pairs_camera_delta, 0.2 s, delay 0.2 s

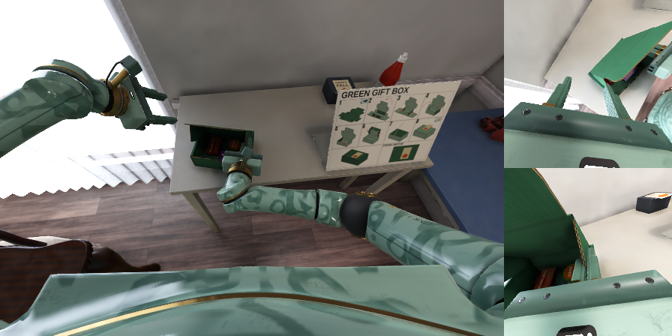R -14 -84 620, 14 -74 66, 99 12 -7, 2. L -226 -156 503, 41 -14 90, 42 91 -5, 60. Base. Camera 584, 0 -50 -87

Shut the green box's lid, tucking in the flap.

R: position x=+0 y=+1 z=+1 rotation rx=-0.5 ry=-0.2 rz=+0.1 grip=-2 | L: position x=+49 y=-10 z=-9 rotation rx=-5.1 ry=-3.9 rz=+15.9 grip=+3 | base forward=+0 left=+0 turn_left=+0.0
